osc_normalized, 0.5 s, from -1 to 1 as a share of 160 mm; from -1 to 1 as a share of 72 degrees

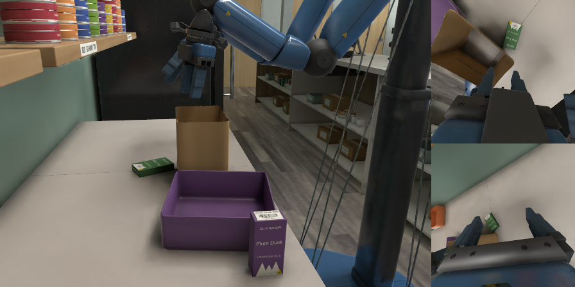R 675 1 234, 67 24 -71, -4 -93 -36, 94. L 620 183 215, 19 0 -98, 48 -87 9, 40. Camera 672 1086 374, -12 -94 -32, -99 13 0

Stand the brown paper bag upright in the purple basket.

[0.000, 0.000, 0.000, 0.000, 0.000, 0.000, -1.00, -0.145, -0.080, -0.093, 0.083, -0.052, -0.360, 0.15]
